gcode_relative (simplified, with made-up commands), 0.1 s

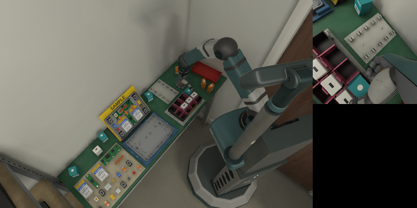R 461 175 882, -55 -37 -75, 60 44 -66, 44, tips 15 8 125, 23 65 96, 5 69 101. Base. Camera -253 566 2134, 47 -12 -87, -32 -95 -5

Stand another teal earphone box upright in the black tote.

G91 G1 X2.6 Y12.4 Z1.9 A0.5 B0.2 C9.1 S44.1
